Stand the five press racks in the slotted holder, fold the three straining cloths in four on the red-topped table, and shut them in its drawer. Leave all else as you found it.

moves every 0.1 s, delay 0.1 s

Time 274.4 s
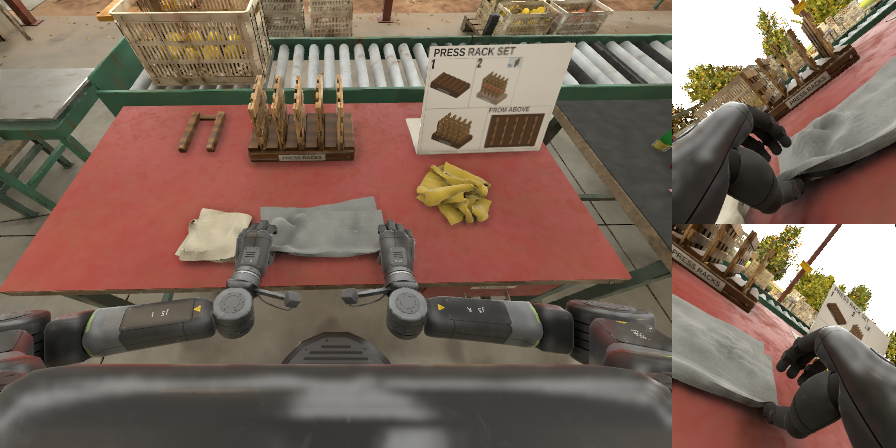C558 R528644327503582557504443582039t515519624i521573625m504574625r487571622l472573609e604607266 L457644327502582557497558418039t515480624i521426626m504427625r488430622l472427610e381598261 E500557

Rt500502500m500499500
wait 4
R500500501 L500500501
hold
hold
hold
R500497495 L501498496
R500494489 L501495490
R500491482 L500492483
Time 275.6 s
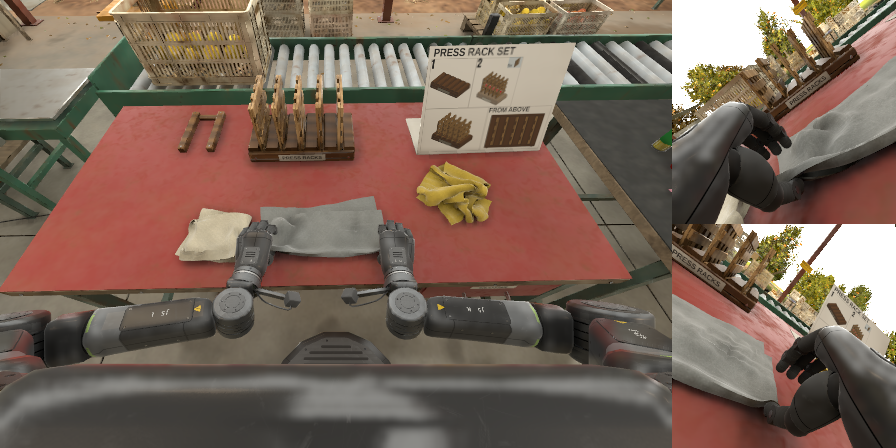C558 R528644326503582557504443582036t515521624i521572625m504573625r487573622l472574609e604607266 L458644327502582557497558418037t515479625i521427625m504427625r488427621l472425609e381598260 E500557

R499488479 L500489480e495496494
R500487482499499500500 L499487482
R501486489498498500500 L499486488499500500500
R503486497495495499500e511487506 L497487495495503501500
R504484502492491499500 L496486500492506501500
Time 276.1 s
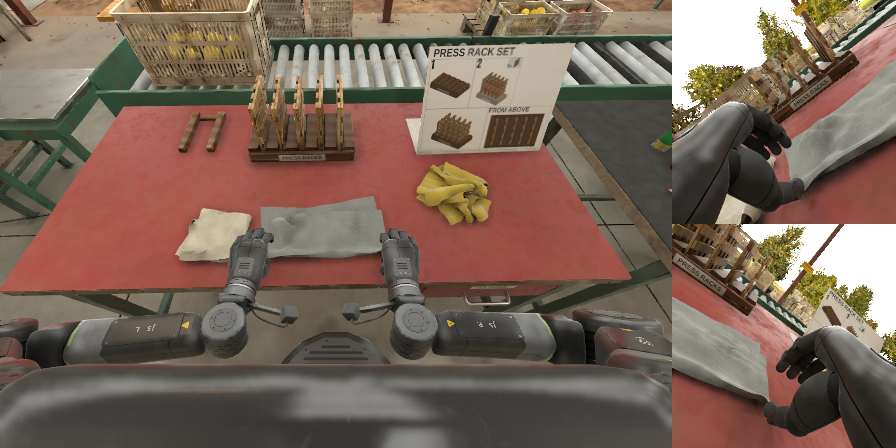C558 R528639318502583556502444583036t515521624i521572625m504573625r487573622l472574609e605607263 L457639319502582557497557418037t515479625i521427625m504427625r488427621l472425609e379596258 E500557

R507484504490489499500 L493484503490508501500
R509484504489489499500 L491483502489508502500
R512484505489490498500 L488483502489508502500
R514483506489490498500 L487483502489508502500
R516482507489489499500 L485482502489508501500
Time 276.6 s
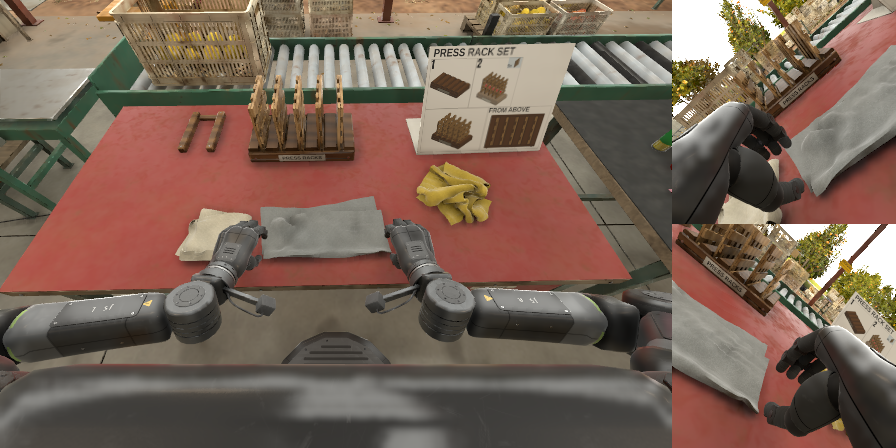C558 R531631318496591541486458590036t515521624i521572625m504573625r487573622l472574609e616593266 L453632318505591542484542411036t515479625i521427625m504428625r488427621l472425609e371583258 E500557

R517483508490490499500 L485482503489508501500
R515486508492492499500 L486484503491507501500
R511489506494494500500 L490488502493505501500
R506493504 L494494501
R503497502498499500500 L498497501
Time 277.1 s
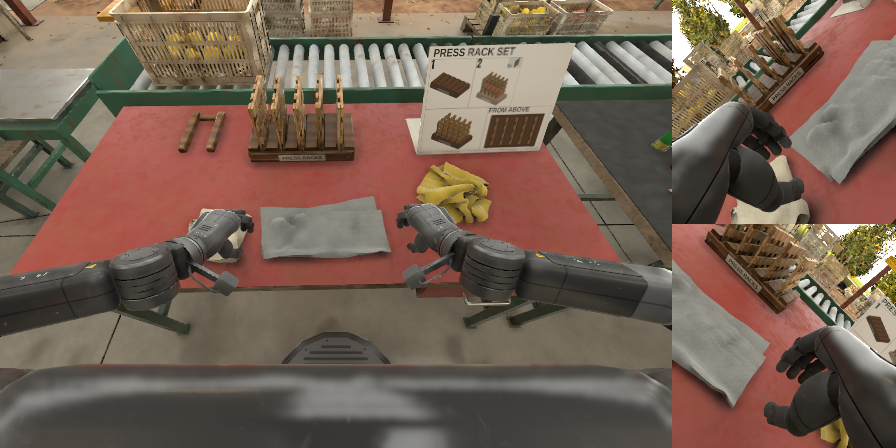C558 R538624321492596526471473592036t515521624i521572625m504573625r487573622l472574609e626576265 L446624318507596525472527408036t515479625i521427625m504428625r488427621l472425609e364566255 E500557

hold
hold
hold
R497500509499501500500t500501500r500497500l500498500 L501500507499498500500t500499500i500501500r500503500l500503500
R493501518498502499500t500509498i500496499m500498499 L502500516497496500500t500492499i500503500m500502500
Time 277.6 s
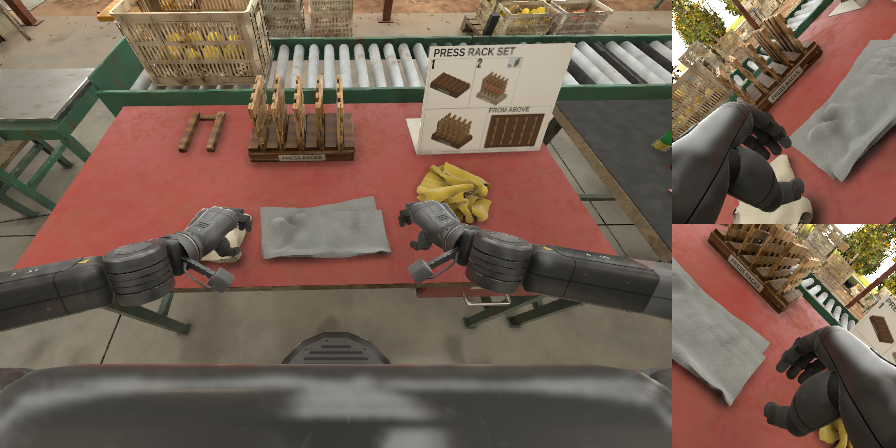C558 R539623321492597524470475592036t515521624i521572625m504573625r487573622l472574609e626574265 L446623318507597525472526408036t515479625i521427625m504428625r488427621l472425609e364565254 E500557

R488502529496503499500t500502500i500498500m500498500 L502501526496494500500t500497500i500501500m500503500r500502500
R485503535495504499500t500506499i500497500m500498500e479508534 L502503532494493501500t500495499i500502500m500502499
R485504537495504499500t501514497i500492499m500496500 L502505534494492501500t501488497i500506499m500504499
R486505536494504498500t500501500i500499500m500499500 L503506533494492501500t500501500i500502500m500501500e515511531
R487507533494504499500t500495501 L503508529494492501500
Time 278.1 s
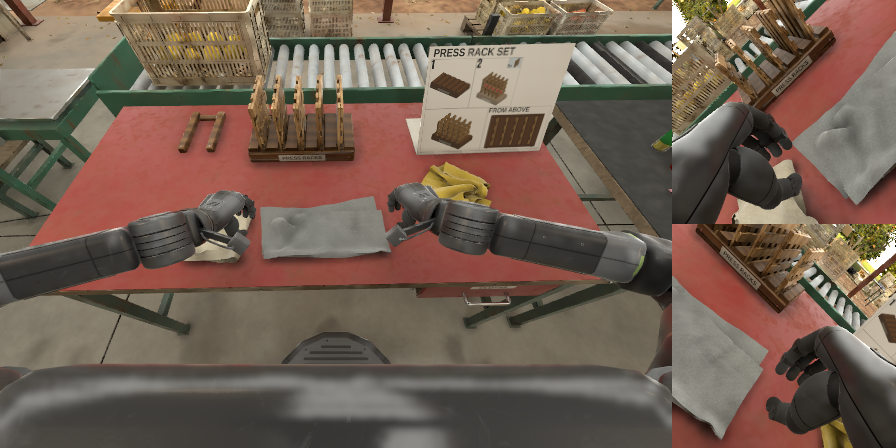C558 R534625335495598518475481595024t515530623i521568625m504570625r487570622l472572609e618578278 L447625330505598517481518403026t516471624i521431625m504431625r488430621l473428609e368571265 E500557

R487508530495505499500t499490502i500504501 L502509526494492501500
R488510527495505499500 L502510524494491501500
R489511526495505498500 L502511522494491501500
R490512525495504498500 L502512520494492501500t500501500
R491513522495504499500 L502513518495492501500
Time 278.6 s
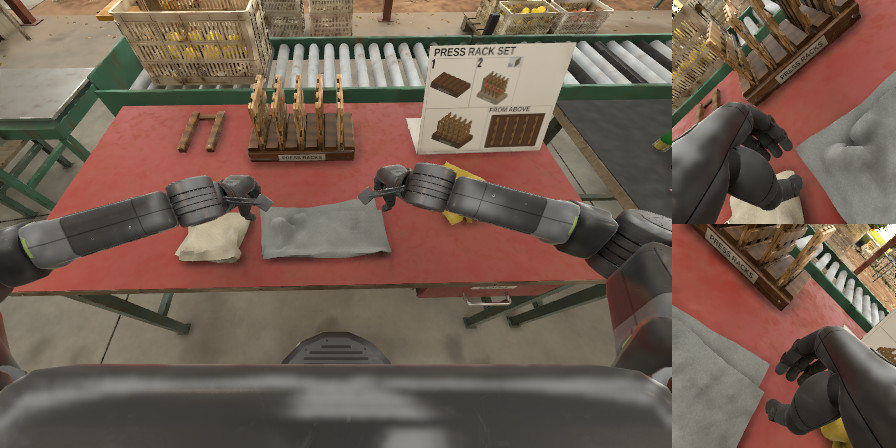C558 R527630350498600508483492598030t515525624i521569625m504570625r487570622l472572609e606582290 L448630344501600506496506400029t515475624i521431625m504431625r488430621l473428609e377576277 E500557

R492514520496504499500 L502515515496494500500
R493516518497503499500e482503512 L502517512498496500500
R493521515498502500500e484505509 L501521509
R494525513 L501523508
R496524509500500500500 L501521506500500500500
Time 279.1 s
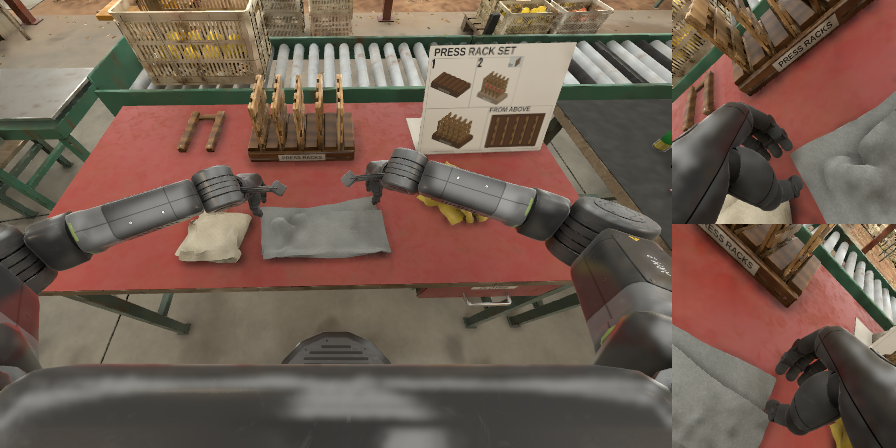C558 R523638360500600500488500599030t515524624i521569625m504570625r487570622l472572609e596584297 L448639351500600500505500400029t515476624i521431625m504431625r488430621l473428609e383581283 E500557

R498518506 L501516503
R499510502 L501509500e503501502
L500502500
hold
hold
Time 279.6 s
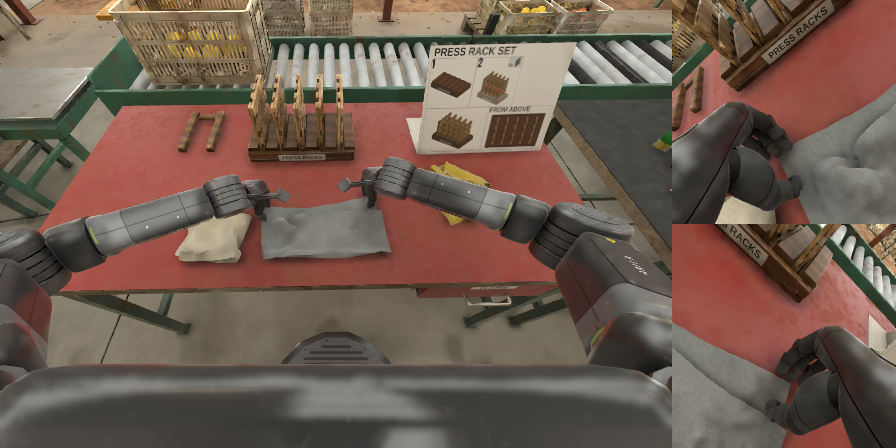C558 R522646363500600500488500599030t515524624i521569625m504570625r487570622l472572609e592588297 L449646353501600500505500400029t515476624i521431625m504431625r488430621l473428609e385584284 E500557

hold
hold
hold
R501498498 L500498498
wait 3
L501499499
R500500500 L501500499
R500502499 L501501499
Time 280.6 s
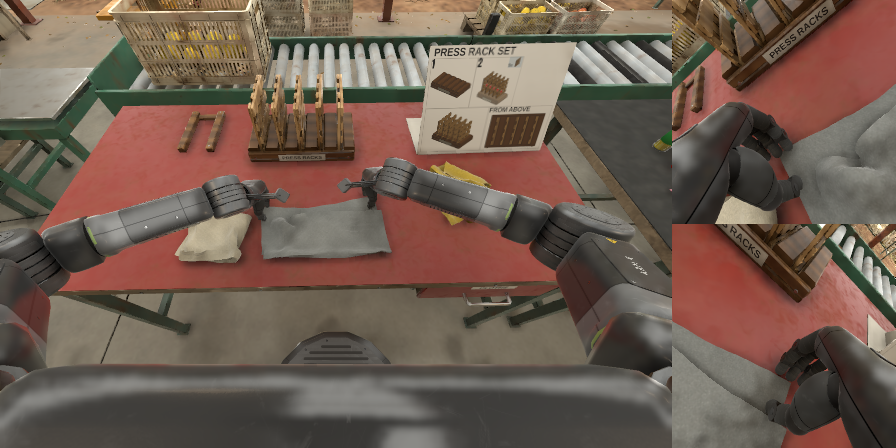C558 R522646363500600500488500599030t515524624i521569625m504570625r487570622l472572609e592588297 L448646353501600500505500400029t515476624i521431625m504431625r488430621l473428609e385583284 E500557

R500503499 L500503499
R501503499 L500503499
R501503499 L500503499
R501503499 L501502499
R500503499 L501502499
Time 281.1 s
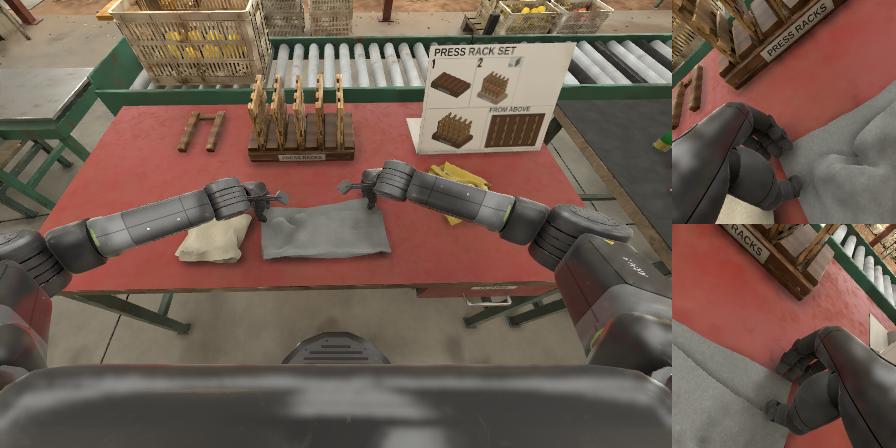C558 R522648363500600500488500599030t515524624i521569625m504570625r487570622l472572609e592588297 L448648353501600500505500400029t515476624i521431625m504431625r488430621l473428609e385584283 E500557

R500503499 L501502499
R500503499 L500502500
R500503499 L500503499
Li500499500m500499500
R501504499 L500503499
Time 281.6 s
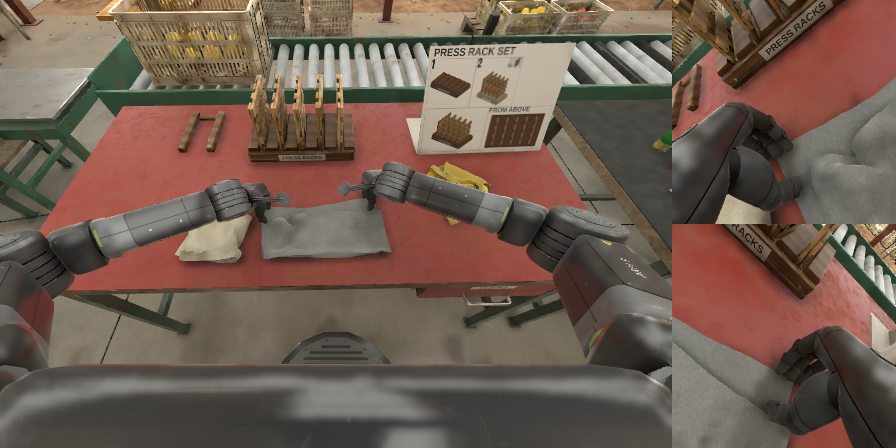C558 R522649363500600500488500599030t515524624i521569625m504570625r487570622l472572609e591589297 L449649353501600500505500400029t515476624i521432625m504431625r488430621l473428609e385585284 E500557

hold
R501503499t501503501i500497500m500498501r500497500l500497500 Lt500498501i500501501m500502501r500502500l500503500
Rt501505500i500495500m500496500r500495500l500495500 Lt500496500i500503500m500504500r500505500l500505500
Ri500495500m500495500r500494500l500495500 Li500504500m500504500l500505500
Rt500506500i500494500m500495500r500494500l501495500 Lt500494500i500505500m500505500r500505500l500505500
Ri500494500m500495500r500494500l501495500 Li500504500m500505500r500505500l500505500
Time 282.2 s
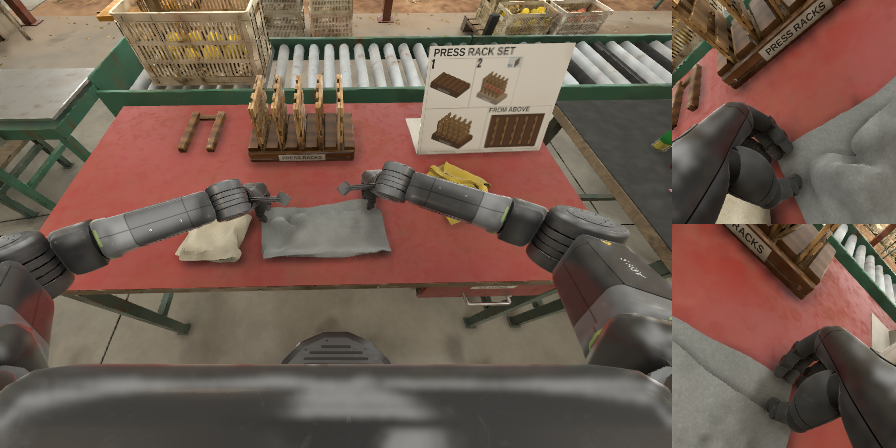C558 R522649364500600500488500599023t515527624i521564626m504565625r487564622l472568609e591589297 L449649353501600500505500400024t515473624i521434625m504435625r488434621l473432609e385585284 E500557

Rt500504500i500494500m500495500r500494500l500495500 Li500505500r500505500l500505500
Rt500505500i500494500m500495500r500494500l500495500 Lt500495500i500505500m500505500r500505500l500505500
Rt500506500i500494500m500495500r500494500l500495500 Lt500494500i500505500m500505500r500505500l500505500
Rt500506500i500494500m500495500r500494500l500495500 L500503500t500494500i500505500m500505500r500505500l500505500
Rt501507499i500493499m500495500r500494500l500495500 Lt500494500i500505500m500505500r500505500l500505500
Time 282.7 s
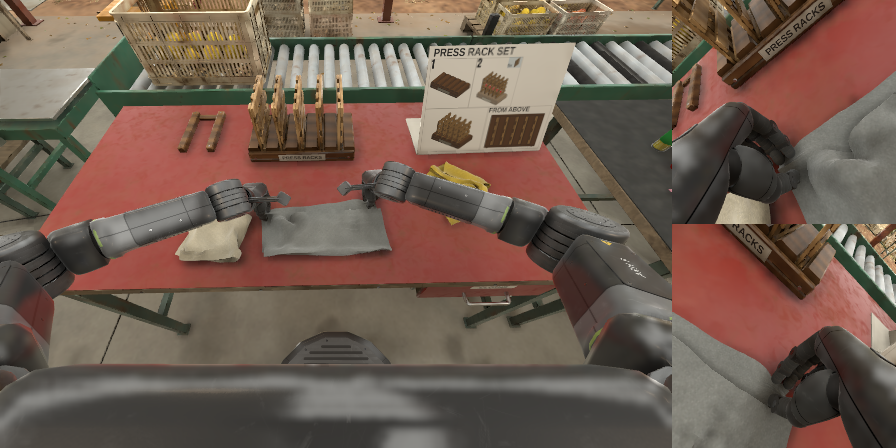C558 R522649364500600500488500599009t514532625i521556626m504558625r487555622l472560609e591589297 L449649353501600500505500400011t515468625i521441625m504442625r488442622l473440609e385585284 E500557

Rt501507499i500493499m500495500r500494500l500495500 Lt501494500i500505500m500505500r500505500l500505500
Rt501506500i500494499m500495500r500494500l500495500 Lt501493499i500506500m500505500r500505500l500505500
Rt500504500i500495499m500495500l500495500 Lt501493500i500506500m500505500r500505500l500505500
Rt500501500m500494500l500495500 Lt500493500i500506499m500505500r500505500l500505500
Rt501511497i499494498m500497499 Lt500497499m500503500r500504500l500504500
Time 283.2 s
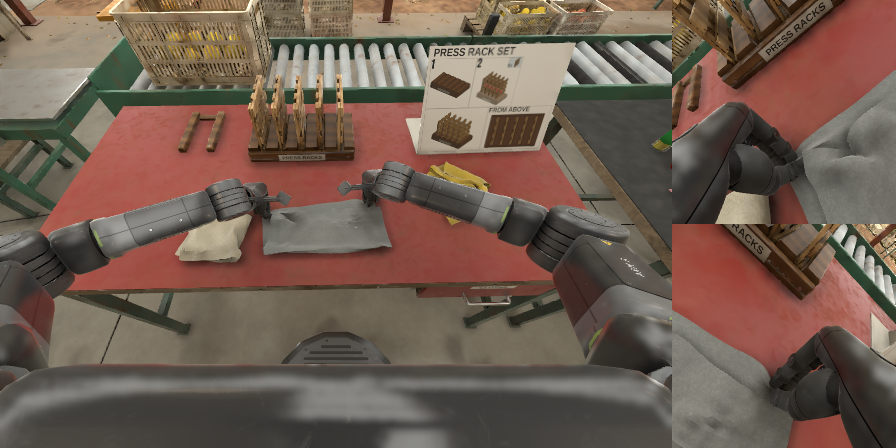C558 R522649364500600500488500599000t515536625i522550625m504551626r487547622l472552609e591589297 L449649353501600500505500400000t515462626i521448626m504449626r488450622l472448609e386585284 E500557

Rt503529488i498485494m501492496 L499503499t502479492i499513495m501506497
Rt506544476i497478488m501489492 Lt505463481i498522490m501510494
Rt507548471i497475486m502486492 Lt507452470i497528485m501513492
Rt507544473m501488493
Lt507454471i497528485
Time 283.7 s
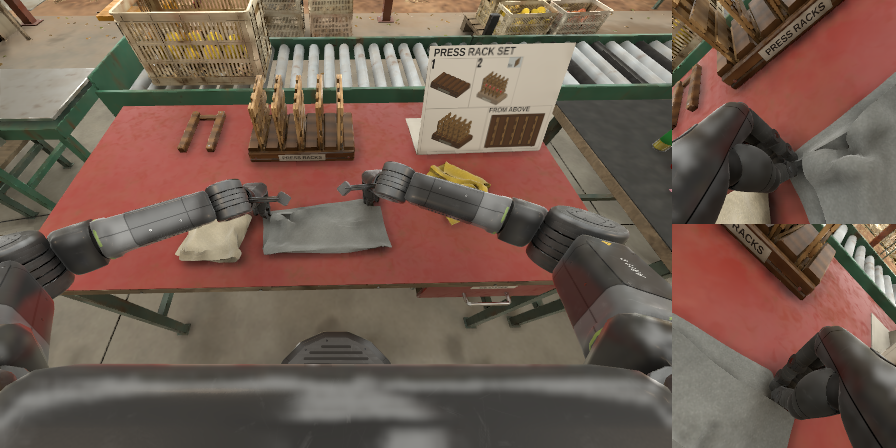C558 R522649363500600500488500599000t513541624i521546624m502550625r487547622l472549609e591589297 L449649353501600500505500400000t515459625i521448626m504451625r488453622l473451609e385585284 E500557

Rt509542474m503486493 L499503499
hold
Lt507456472
hold
Rt509541474
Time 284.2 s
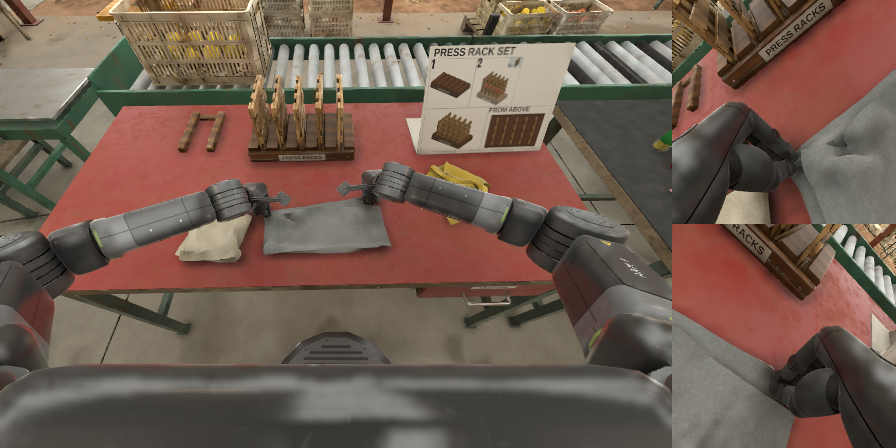C558 R521649364500600501488499599000t513543623i521545624m502551626r487547622l472549609e592589297 L449649353501600501505500400000t514458624i522448626m505451625r488453622l473451609e386585284 E500557

hold
hold
hold
hold
hold
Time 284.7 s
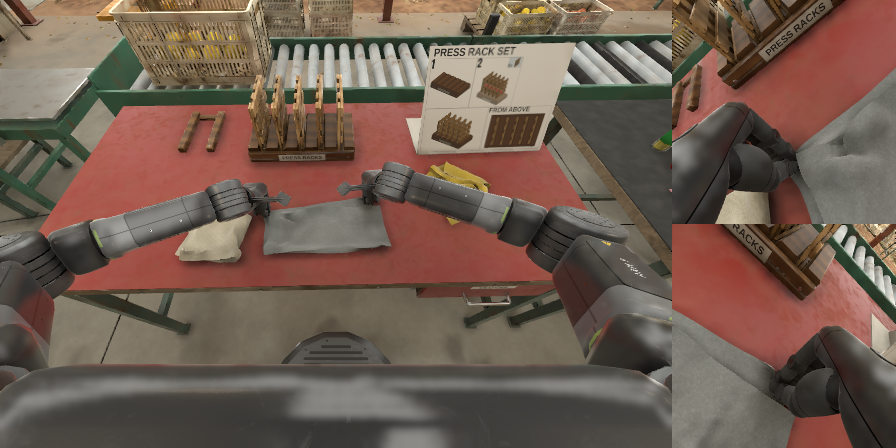C558 R521649364500600501488499599000t513544623i521545624m502551626r487547622l472549609e591589297 L449649353501600501505501400000t514458624i522448626m505451625r488453622l473451609e385585284 E500557

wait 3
R502500499 L499500499
R502496499 L500496499
R501491499 L500490499
R500485498500501500500 L500484500500500501500
R500481497 L500481499
R500481498500501500500m504483491 L501482499
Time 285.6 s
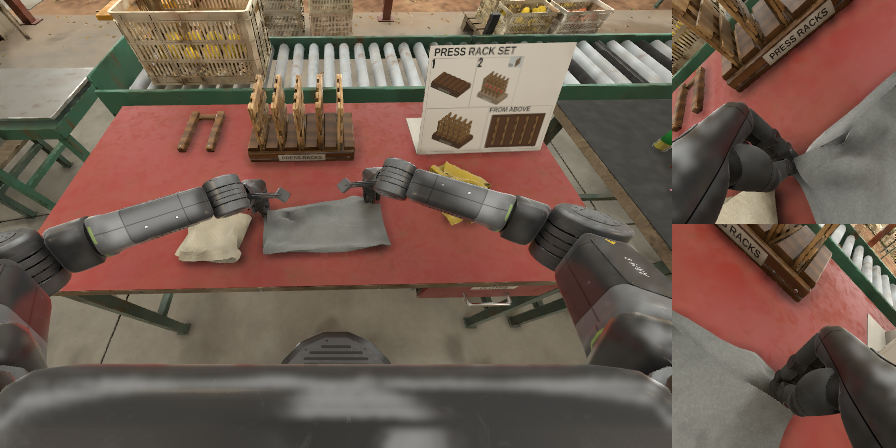C558 R522645362500600500489500599000t512546623i521545624m502552627r487547622l472549609e592588297 L449645353500600500505500400000t514458624i522448626m505451625r488453622l473451609e385584283 E500557

R500482499t509539475 L501483499
R499483498 L502483500
R500486498 L501485500
R500489498 L501489499499500501500
R500493499500501500500
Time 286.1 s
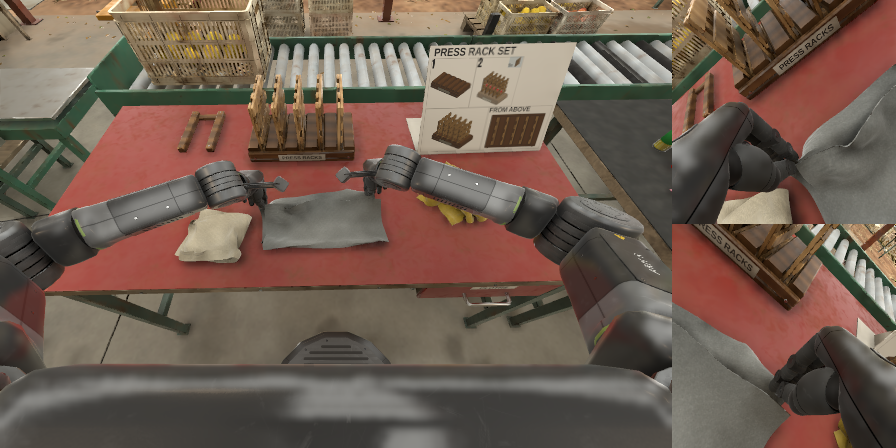C558 R521637362500600500490500599000t513546623i521545624m502553627r487547622l472549609e593585298 L449637353500600500505500400000t514457624i522448626m505451625r488453622l473451609e384581284 E500557

L501497499500500500500
hold
hold
hold
hold
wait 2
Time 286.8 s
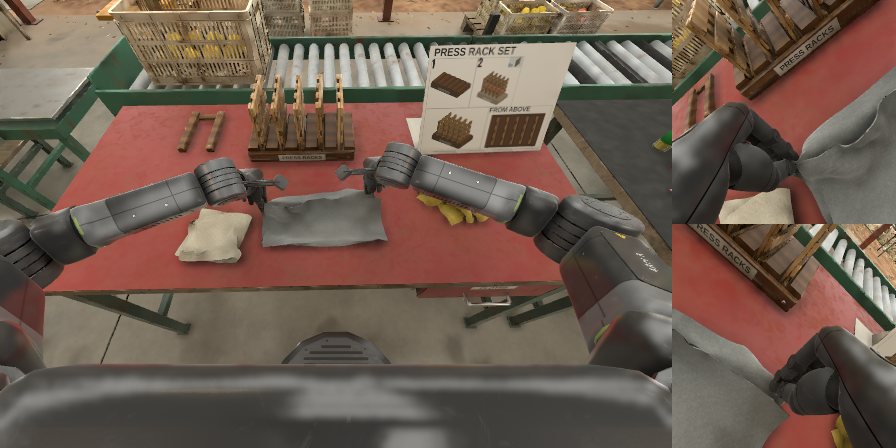C558 R521636362500600500490500600000t513546623i521545624m502553627r487547622l472549609e593585298 L449636353500600499505499400000t514457624i522448626m505451625r488453622l473451609e384580285 E500557

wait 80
R501498499 L501498499
R501492498 L501492499
R501484498 L501484500
R501475498500501500500e503488505 L501474501
R501470498e503485506 L502468501500501500500e497485506
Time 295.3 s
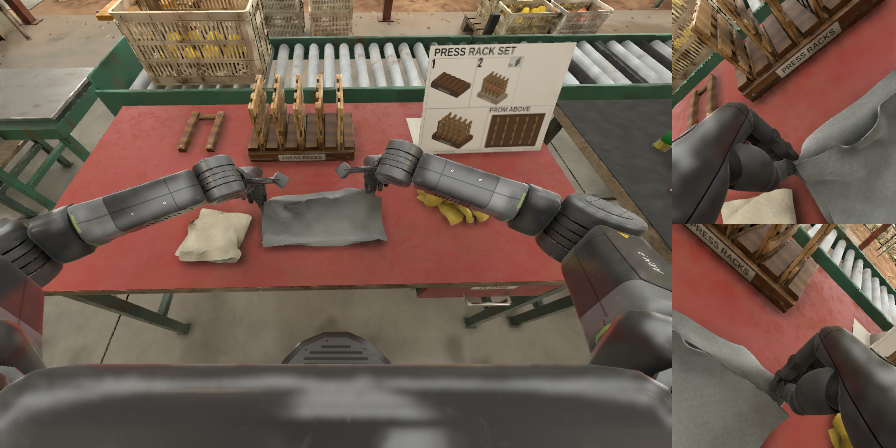C558 R521634362500600500490500600000t513546623i521545624m502553627r487547622l472549609e594584299 L449633353500600499505500400000t514457624i522448626m505451625r488453622l473451609e384579285 E500557

R501466498500501500500e503485506 L502465502
R501466498500502500500e502486505 L501466503
R502466498e502486505 L502466504500501500500
R502467499500502500500e501486505 L502467504
R502469499e501487505 L502468504501501500500
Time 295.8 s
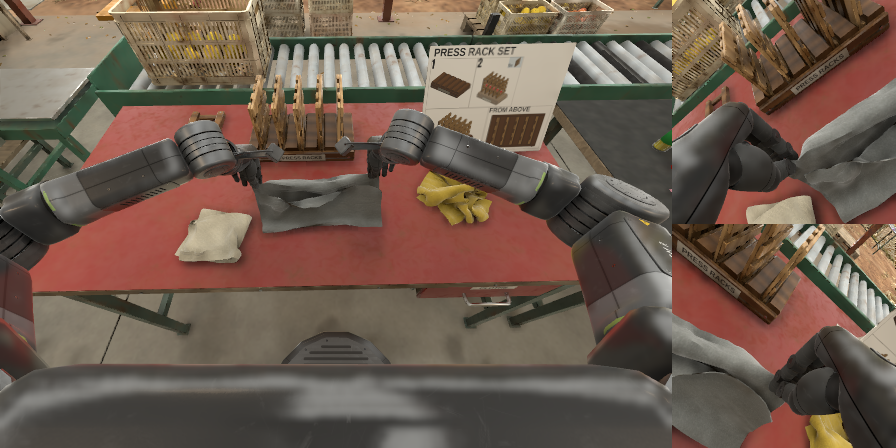C558 R522618361500600500493500600000t513546623i521545624m502553627r487547622l472549609e595577301 L450617355500600500504500400000t514457624i522448626m505451625r488453622l473451609e383572288 E500557

R501469499501501500500e500487505 L501468506
R501469501502501500500e500487505 L501469508502501500500
R501469504504501500500e500487505 L502470510504501500500
R501470508504501500500 L502471512504501500500
R502471511504502500500 L502471515504501500500
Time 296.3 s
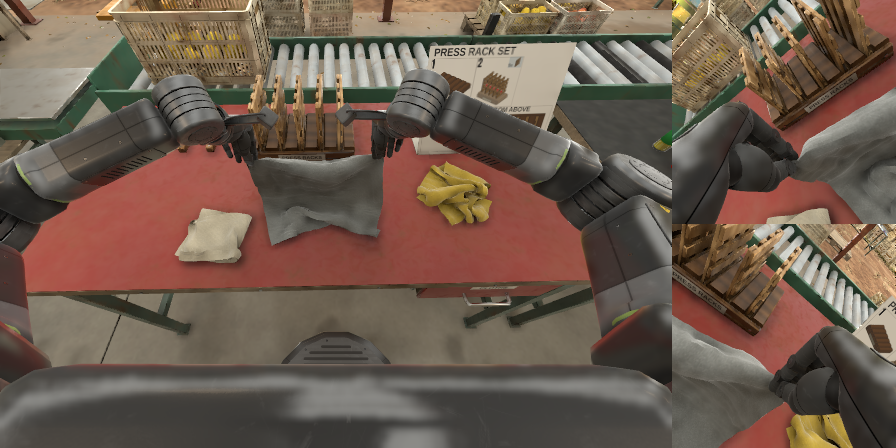C558 R522602362500600503495497600000t513546623i521545624m502553627r487547622l472549609e595570304 L451602359500600503502503400000t514457624i522448626m505451625r488453622l473451609e384566292 E500557

R502471515504502500500 L501471517505501500500
R501471517505501500500 L501472519505501500500
R501471520505501500500 L501472521505501500500
R501472521505501500500 L501473522504501500500
R500472521505501501500 L500473522504500500500
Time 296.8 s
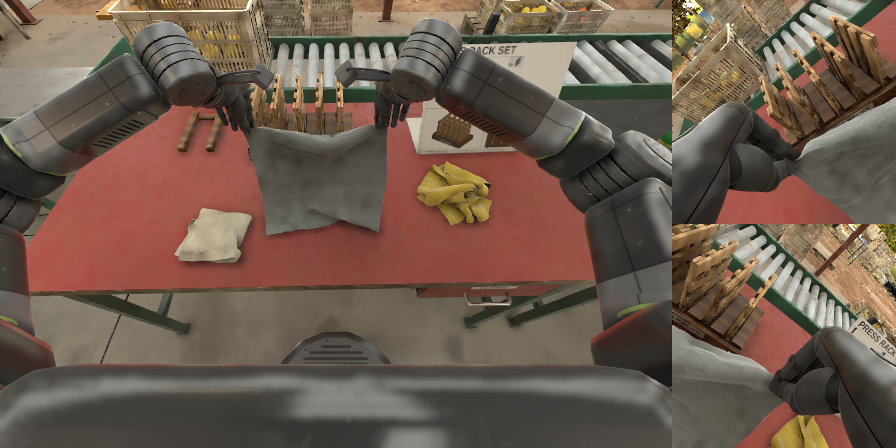C558 R523587371500599510498490599000t513547623i521545624m502553627r487547622l472549609e592563307 L451587368500599510501510401000t514457624i522448626m505451625r488453622l473451609e387562296 E500557

R500473520504501501500 L501473521505500500500
R500474520504501500500e492484506 L500474521505501500500
R500473519504501500500 L500473521504501500500
R499474519503501500500 L499473520503500500500
R499475519503501500500 L500474520503500500500e511486510
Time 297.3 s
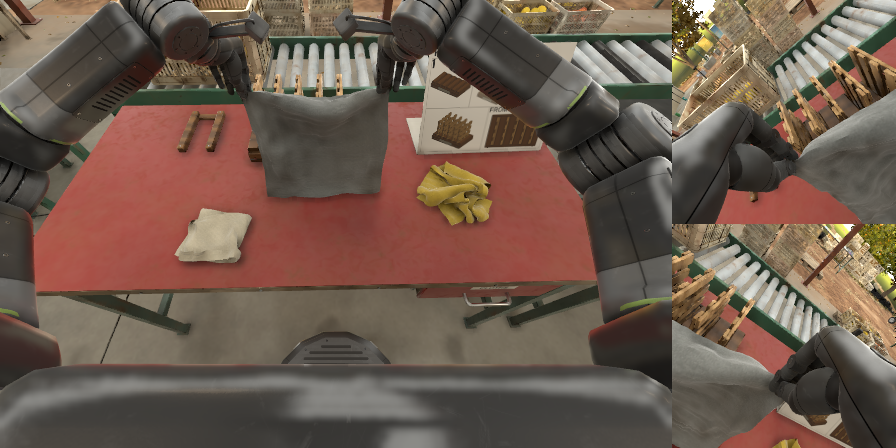C558 R523574382500599517500483599000t513547623i521545624m502553627r487547622l472549609e588556310 L451575380500599517500517401000t514457624i522448626m505451625r488453622l473451609e392557301 E500557

R499475521 L499475521e511485509
R500476520502500500500 L499476520502500500500
R500480516502500500500 L499479517502500500500
R500486512 L500485512
R500492506 L500492506
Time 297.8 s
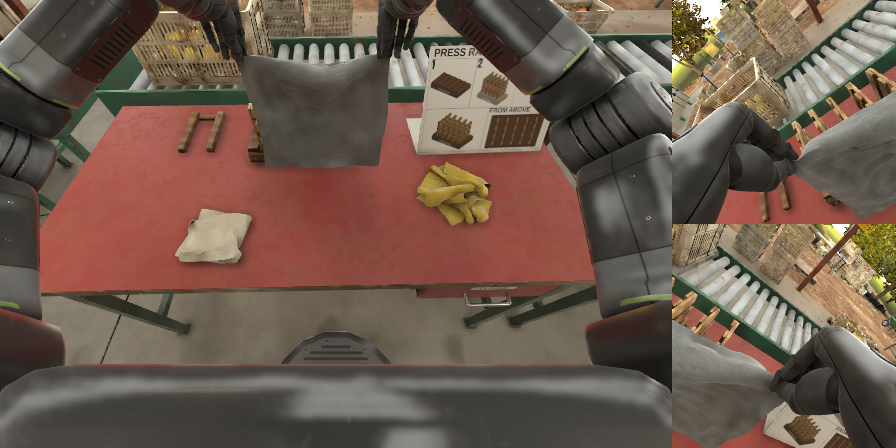C558 R522563392500598520500480598000t513547623i521545624m502553627r487547622l472549609e581549313 L450563391500598520500520402000t514458624i522448626m505451625r488453622l473451609e398550305 E500557

L501496501
L500498499501500500500
hold
L500499498
hold
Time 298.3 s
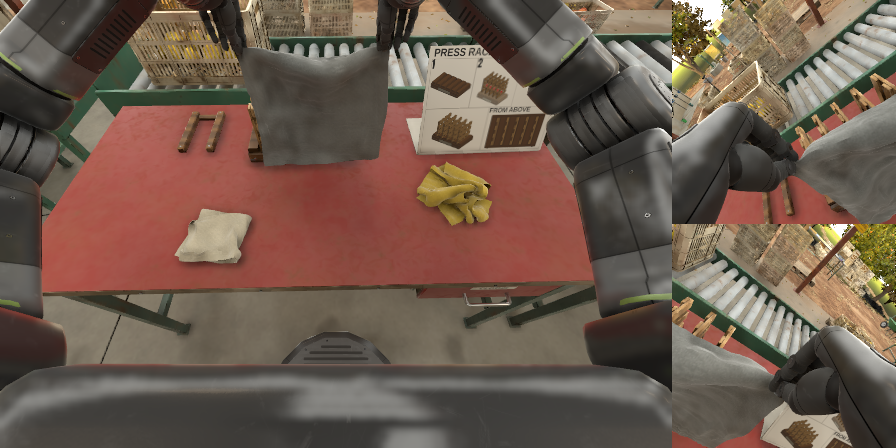C558 R522561394500598521500479598000t513547623i521545624m502553627r487547622l472549609e580548314 L450561393500598521500521402000t514458624i522448626m505451625r488453622l473451609e399550306 E500557

hold
hold
hold
hold
hold
